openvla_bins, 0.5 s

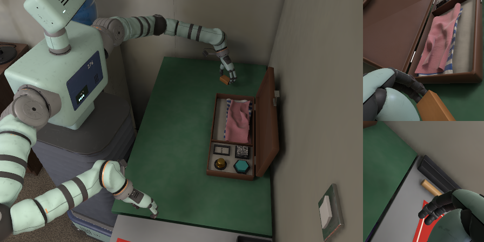R -117 286 957, 2 67 75, 92 28 -27, 44, tips 13 11 104, 18 68 105, 3 68 105. L 222 -210 1458, 2 66 75, -63 -57 52, 49, tips 13 -6 105, 18 -68 105, 3 -68 105. Base. Camera 1025, -2 -67 -75

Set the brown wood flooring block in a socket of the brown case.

128 128 128 128 128 128 140 128 128 128 128 128 128 128 128 128 116 180 60 126 101 98 108 127 127 127 128 130 128 128 130 128 128 128 128
